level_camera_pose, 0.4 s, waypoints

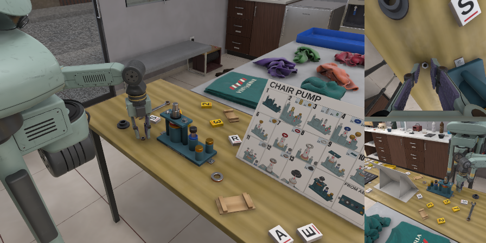R -166 567 803, 0 100 0, 95 0 33, 25. Base. Camera 598, -1 54 84, 100 2 0
R458642451500600500595500533025 B500500500

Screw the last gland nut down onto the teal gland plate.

R458644451500600500595500533025
